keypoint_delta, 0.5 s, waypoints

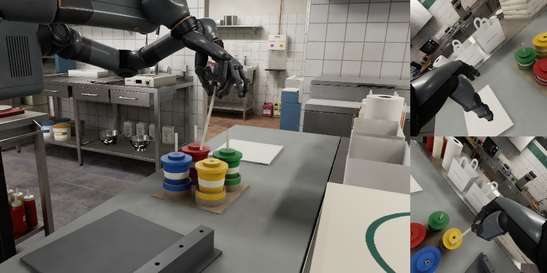R 17 106 786, -1 100 0, 99 1 -11, 5, tips 25 43 121, 25 61 124, 6 67 124, -13 40 67. L 74 151 1111, -1 100 0, -86 -1 50, 92, tips 17 8 123, 29 -101 125, 6 -101 125, -13 -40 66. Camera 392, 0 26 96, 100 -1 0

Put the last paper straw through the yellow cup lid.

R526522496505500500496500501t501507497i500494498m500500500r500500500 L500500500t500500500m500500500r500500500
